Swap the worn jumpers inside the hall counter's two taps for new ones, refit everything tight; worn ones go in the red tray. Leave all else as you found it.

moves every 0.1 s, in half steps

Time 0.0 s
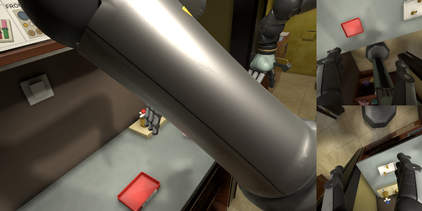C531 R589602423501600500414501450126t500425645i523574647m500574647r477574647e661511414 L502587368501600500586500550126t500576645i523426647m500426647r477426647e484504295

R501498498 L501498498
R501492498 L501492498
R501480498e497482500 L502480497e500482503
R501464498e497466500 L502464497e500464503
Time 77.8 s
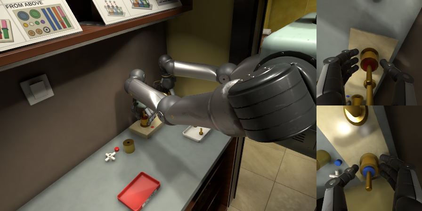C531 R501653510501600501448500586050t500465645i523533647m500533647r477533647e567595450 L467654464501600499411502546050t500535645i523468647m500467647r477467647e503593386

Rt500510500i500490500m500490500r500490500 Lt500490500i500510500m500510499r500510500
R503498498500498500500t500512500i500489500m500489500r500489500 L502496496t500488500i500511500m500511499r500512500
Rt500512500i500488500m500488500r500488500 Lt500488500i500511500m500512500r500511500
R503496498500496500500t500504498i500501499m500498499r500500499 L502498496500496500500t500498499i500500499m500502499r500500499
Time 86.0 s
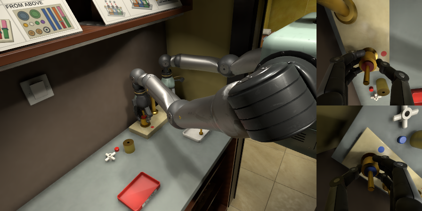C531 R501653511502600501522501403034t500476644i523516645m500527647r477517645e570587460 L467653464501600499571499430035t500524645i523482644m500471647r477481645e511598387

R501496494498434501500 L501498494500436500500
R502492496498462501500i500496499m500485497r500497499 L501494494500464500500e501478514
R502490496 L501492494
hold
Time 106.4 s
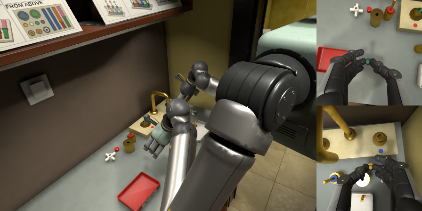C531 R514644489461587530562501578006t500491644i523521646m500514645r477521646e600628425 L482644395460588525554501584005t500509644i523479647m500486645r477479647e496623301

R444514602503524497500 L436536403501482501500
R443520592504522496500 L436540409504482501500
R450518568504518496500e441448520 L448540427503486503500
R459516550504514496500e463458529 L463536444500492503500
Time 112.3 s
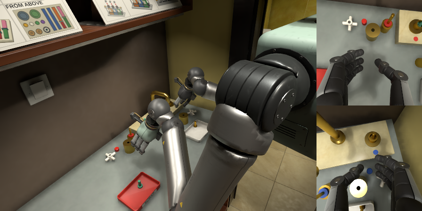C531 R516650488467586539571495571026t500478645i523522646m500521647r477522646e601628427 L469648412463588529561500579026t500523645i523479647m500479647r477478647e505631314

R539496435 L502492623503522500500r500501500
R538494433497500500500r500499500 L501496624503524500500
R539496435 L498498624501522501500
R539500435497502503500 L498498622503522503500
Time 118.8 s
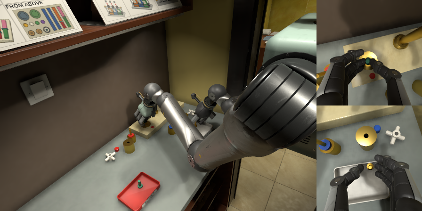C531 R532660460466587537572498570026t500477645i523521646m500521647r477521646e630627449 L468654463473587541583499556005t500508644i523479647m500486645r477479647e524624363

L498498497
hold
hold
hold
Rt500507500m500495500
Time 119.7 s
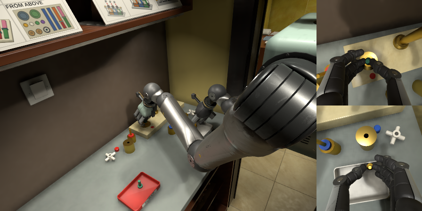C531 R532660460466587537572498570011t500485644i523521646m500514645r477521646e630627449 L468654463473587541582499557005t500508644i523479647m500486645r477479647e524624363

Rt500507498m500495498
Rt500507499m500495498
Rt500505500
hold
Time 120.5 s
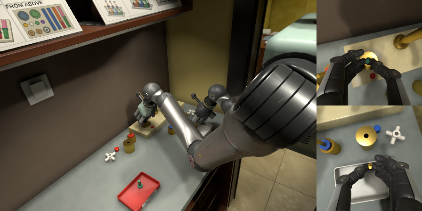C531 R532660460466587537572498570006t500490644i523521646m500513644r477521646e630627449 L468654463473587541582499557005t500508644i523479647m500486645r477479647e524624363

R501476497
R501480497
hold
hold
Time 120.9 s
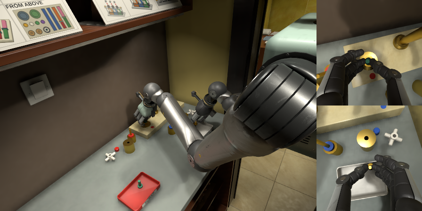C531 R533657460466587537572498570006t500489644i523521646m500513644r477521646e629624453 L468654463473587541582499557005t500508644i523479647m500485645r477479647e524624363

hold
hold
hold
R498496497
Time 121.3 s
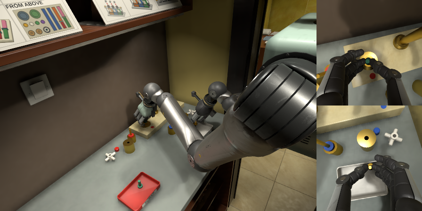C531 R533657460466587537572498570006t500489644i523521646m500513644r477521646e629624453 L468654463473587541582499557005t500508644i523479647m500486645r477479647e524624363

hold
hold
hold
Re503504491
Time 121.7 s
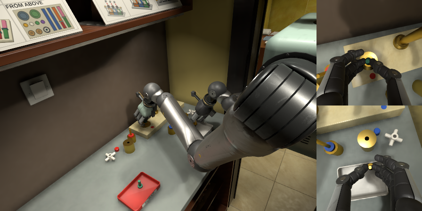C531 R532657460466587537572498570006t500489644i523521646m500513644r477521646e629624454 L467654463473587541582499557005t500508644i523479647m500485645r477479647e524624363

Re513514476
R499498496e520520466
Re521520464
Re520518462
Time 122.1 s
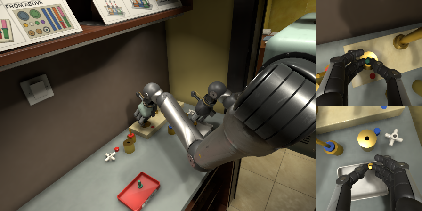C531 R532657459467587537572498570006t500489644i523521646m500513644r477521646e633627448 L468654463473587541582499557005t500508644i523479647m500485645r477479647e524624363

Re518518463
R501498497501500502500e517516464
Re512516465
Re509516464
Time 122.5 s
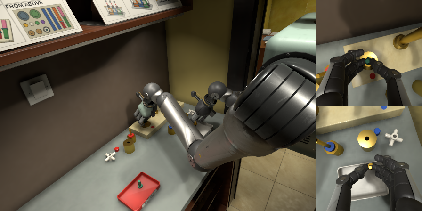C531 R532657459466586537572498570006t500489644i523521646m500513644r477521646e637630441 L468654463473587541583499556005t500508644i523479647m500485645r477479647e524624363

Re505514465
Re502514464
Re498512465
Re496512466
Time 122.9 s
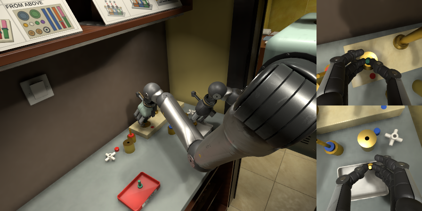C531 R532657459466586537572498570006t500489644i523521646m500513644r477521646e638633434 L467654463473587541582499557005t500508644i523479647m500485645r477479647e524624363

Re492512467
Re487512468
Re484510470
R501500497e482510471
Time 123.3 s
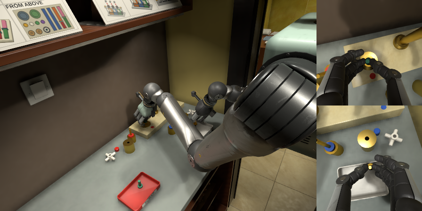C531 R532657459466586537572498569006t500489644i523521646m500513644r477521646e636635427 L467654463473587541582499557005t500508644i523479647m500485645r477479647e524624363

hold
hold
hold
R499478498 L501484497
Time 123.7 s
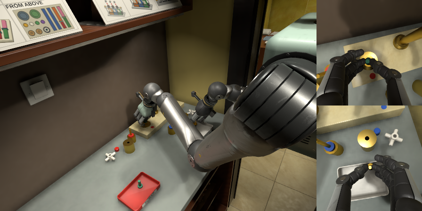C531 R532657460466586537572498570006t500489644i523521646m500513644r477521646e635636425 L468653463473587541582499557005t500508644i523479647m500485645r477479647e524624363

R498458497 L501470497
R484448491501498497500 L498466497
R465446488501496497500 L499468491
R445448487501494497500 L496472466
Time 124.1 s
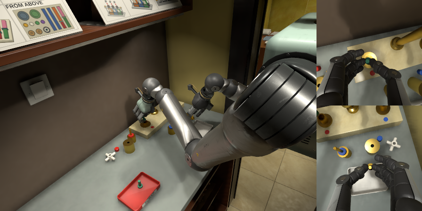C531 R527646458466587536570498571006t500489644i523521646m500513644r477521646e625638421 L467647462473587541583499556005t500508644i523479647m500485645r477479647e522623363

R432452486502492496500 L490478434498496501500
R424456485503490498500 L487488400498490501500
R414460484502488499500e404482508 L485498377498486501500
R410472489501488497500e407476506 L485504369500482500500
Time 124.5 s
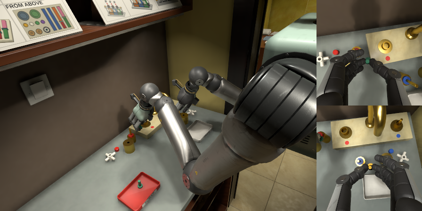C531 R509637456465587535564495576006t500489644i523521646m500513644r477521646e606635424 L464645440469587538578500563005t500508644i523479647m500485645r477479647e518630348

R408482493499490498500e414470513 L485506369500480500500
R403492501500490500500e422468518 L485510369498478501500
R405504507498488501500e430468519 L486512371497480499500
R407514513497488502500e439466521 L486512368498480501500
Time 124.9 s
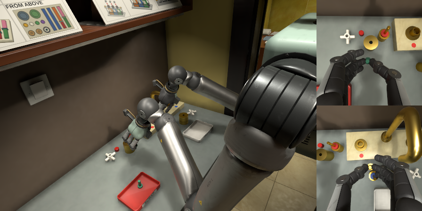C531 R487637456464588531558495582006t500489644i523521646m500513644r477521646e588628427 L460647411464587533567500574005t500508644i523479647m500485645r477479647e517635325

R413522519497490502500 L489510371498480501500
R423530522498492504500 L490512370498480501500
R432534525498492504500 L494514373499480503500
R447538525497494507500 L503518374498480501500
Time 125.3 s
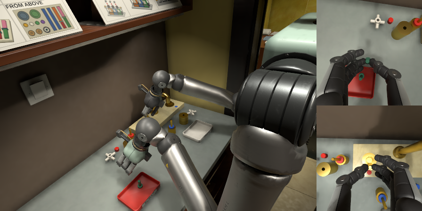C531 R470644461461588527553498585006t500489644i523521646m500513644r477521646e578621432 L458650382458587527555501583005t500508644i523479647m500485645r477479647e525636303

R460534520 L511522378500482500500
R482520513 L521524400502488499500
R499506506499498503500 L528522427501492497500
R504500502 L518514463
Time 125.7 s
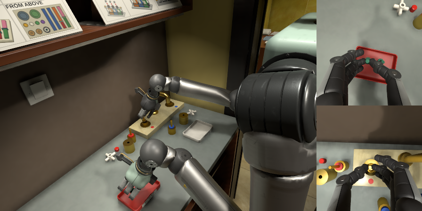C531 R466648463458587525551499586006t500489644i523521646m500513644r477521646e575618433 L463655363457587524548499588005t500508644i523479647m500485645r477479647e546636296

hold
hold
L500500500
hold
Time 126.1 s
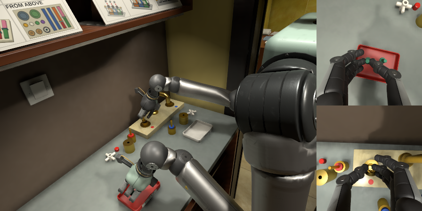C531 R465648463458587525551500586006t500489644i523521646m500513644r477521646e575618433 L462656362457587524548500588005t500508644i523479647m500485645r477479647e548636296

hold
hold
hold
hold
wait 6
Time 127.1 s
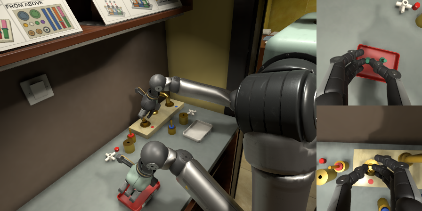C531 R466648463458587525551500586006t500489644i523521646m500513644r477521646e576618433 L462655362457587524548500588005t500508644i523479647m500485645r477479647e547636296

R506498501 L506498501
L507498503
hold
R503498501
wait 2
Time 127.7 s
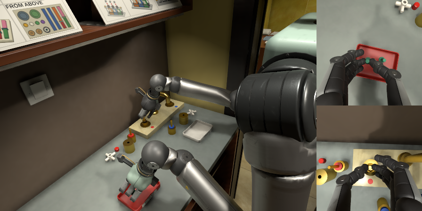C531 R466648463458587525551500586006t500489644i523521646m500513644r477521646e576619433 L463655362457587524548500588005t500508644i523479647m500485645r477479647e547636295

R506500498 L502498496
R509500496 L502498492500498500500
R508502497 L503502493
R504504499 L502504496
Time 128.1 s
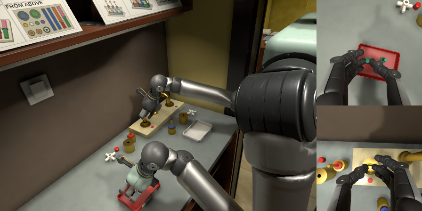C531 R467648463458587525551500586006t500489644i523521646m500513644r477521646e577619433 L463656361457587524547500588005t500508644i523479647m500485645r477479647e548636295

R503506501 L503506501
R503506501 L503508501
R503506501 L503508501
R504506499 L502506499
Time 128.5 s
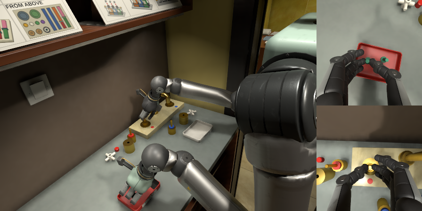C531 R467650463458587525551500586006t500489644i523521646m500513644r477521646e577620433 L463658361457587523547500588005t500508644i523479647m500485645r477479647e551637298

R503506498 L502506499
R502504499 L504508499
R503504501 L504508499
R503506501 L502508499
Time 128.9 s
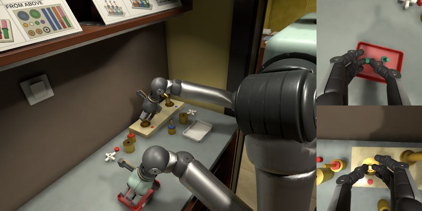C531 R467651463458587525551500586006t500489644i523521646m500513644r477521646e578620433 L463659361457587523547500588005t500508644i523479647m500485645r477479647e554637300

R503506501 L500506500
R503506501 L503506501
R502498499 L502496499
hold
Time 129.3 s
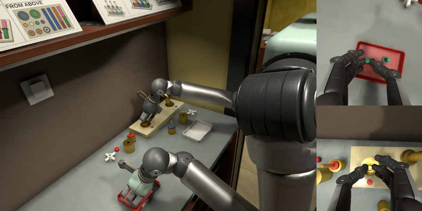C531 R467652463458587525551500586006t500489644i523521646m500513644r477521646e578620434 L463661361457587523547500588005t500508644i523479647m500485645r477479647e556637302

L502496499
hold
hold
hold
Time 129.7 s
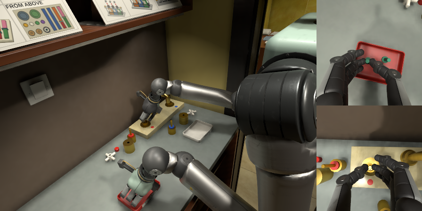C531 R467652463458587525551500586006t500489645i523521646m500513644r477521646e578620434 L463660361457587523547500588005t500508644i523479647m500485645r477479647e555637302

hold
Re497490517
Re495484528
Re493480529
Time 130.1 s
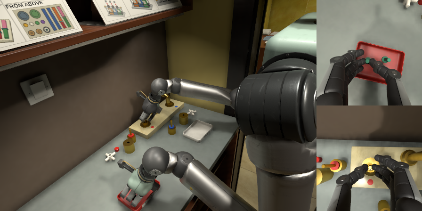C531 R467652463458587526551499586006t500489645i523521646m500513644r477521646e577618437 L463660361457587523547500588005t500508644i523479647m500485645r477479647e555637302

R503496501e492478530
Re490476531
Re488474532
R500498500500500500500e490468534
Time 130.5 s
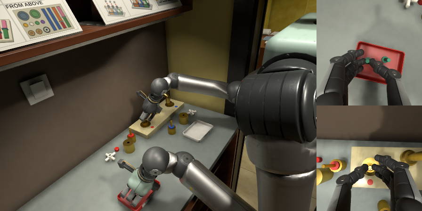C531 R467652463458587526551499586006t500489645i523521646m500513644r477521646e576614443 L463660361457587523547500588005t500508644i523479647m500485645r477479647e555637301

Re489464537
R503498501t500502499m500497499e491472528 Lt500497499m500504499
Rt500500499m500499500e495490511 L503500501t500501500m500501500
Rt500499500i500501500m500501500r500501500 L502500499i500499500m500499500r500499500
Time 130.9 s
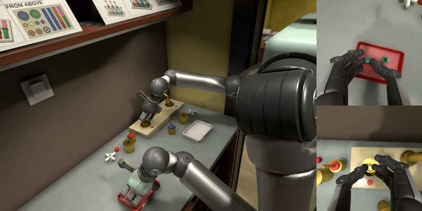C531 R467652463458587526551499586007t500489645i523521646m500513645r477521646e575609449 L463660361457587523547500588006t500509644i523479647m500484646r477479647e555637302

Rt500499500 L502500499t500501500
Rt500499500i500502500m500501500r500502500 Lt500501500i500498500m500499500r500498500
Rt500498500i500502500m500501500r500502500 Li500498500m500499500r500498500
R508492502505486494500t500495500i500505500m500505500r500505500 L502486499t500505500i500495500m500495500r500495500
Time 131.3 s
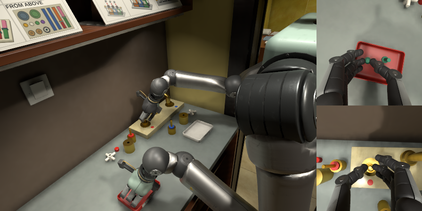C531 R467652463459587525550499587011t500487645i523523646m500515645r477523646e574609449 L463660361457587523547500588010t500510645i523477647m500483646r477477647e555637302

R514484503517460483500t500488500i500509500m500510501r500509500 L502464499t500513500i500492500m500491500r500492500
R521476502526436475500t500484500i500511500m500514501r500511500 L497450514497506499500t500518500i500490500m500488501r500489500
R529468504530420467500t500483500i500512500m500515501r500512500 L491446540489516498500t500518500i500489500m500487501r500488500
R529472507526428467500t500484500i500512500m500515501r500512500e474454518 L490458548486518497500t500516500i500489500m500487501r500488500
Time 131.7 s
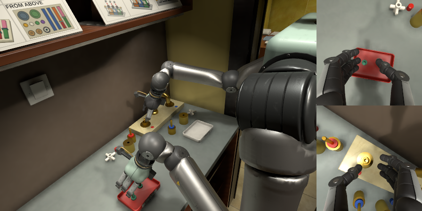C531 R471648464463590524508477597037t500473645i523534646m500528646r477534646e571604451 L462651366459588523552503585036t500525645i523467647m500472647r477467647e535635291

R518484505515456480500t500486500i500512500m500514501r500512500 L492478537489514498500t500514500i500488500m500487500r500488500
R517490503508474487500i500507500m500508501r500507500 L496486532493512500500t500511500m500490500
R510486498505478494500i500503500m500503500r500503500e493470522 L499488527494512499500m500495500r500496500
R509486496505480494500i500499500r500499500e496436551 L498488526494512499500i500499500m500499500
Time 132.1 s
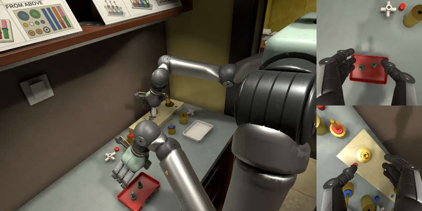C531 R474645464467591523477469592062t500460645i523544647m500540647r477544647e569597454 L460648373462590520561508579062t500539645i523456647m500459647r477456647e524633294

R515492504506482491500m500499500e497426556 L497490527494512499500i500501500m500501500r500501500
R516494506505482489500i500498500r500498500e499444537 L495492528494510499500i500502500m500502500r500502500
R514492503503480491500i500497500r500497500e497456524 L497492527494510499500i500503500r500503500
R513492501504480492500i500497500r500497500e498462518 L497490527493512500500i500503500r500503500
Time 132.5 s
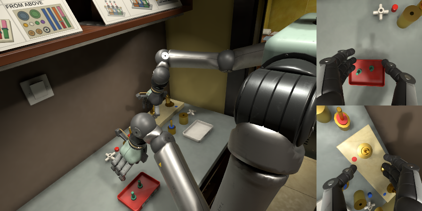C531 R477644465470593522462467587062t500460645i523542647m500539647r477541647e569585464 L459647379464592518567512573062t500540645i523458647m500461647r477458647e519634300

R520488501508464487500i500497500r500497500e499452523 L495490545486522497500i500503500r500503500
R537484501515436475500e499428530 L484490586477544494500r500503500
R552486501516416467500e505408535 L477492618470564492500
R557492497512406465500e510404532 L477496628468572488500
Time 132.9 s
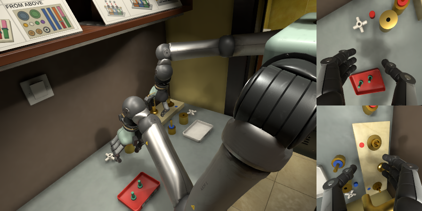C531 R484642464477595520425470559061t500460645i523540647m500539647r477539647e570570470 L455646396473595513587518547062t500540645i523460647m500461647r477460647e510632321

R557502487509404467500e501406519 L480504626471572486500
R555516474506404469500e495412506 L483510623477568484500
R552528466501404470500e489432495 L486518624481564484500
R544542462496410473500e485472489 L490528619486554483500
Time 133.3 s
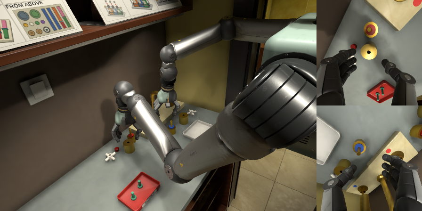C531 R497647459490599510402492483061t500460645i523540647m500539647r477539647e570551473 L451649427491600502599509489062t500540645i523460647m500461647r477461647e506622353

R533550463491422477500e479504483 L496536603491540484500
R522548472489440481500 L503538578495526486500
R514536481491460487500 L507530546499514491500
R509516489495480493500 L505514518
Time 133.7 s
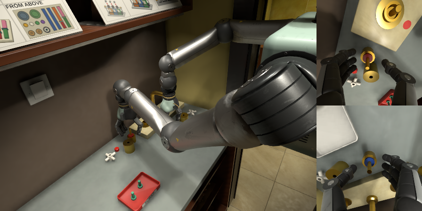C531 R502656454501600501416501446061t500460645i523540647m500539647r477539647e566553470 L451656442501600498596499470062t500540645i523460647m500461647r477461647e505609370

L503502501
hold
hold
hold
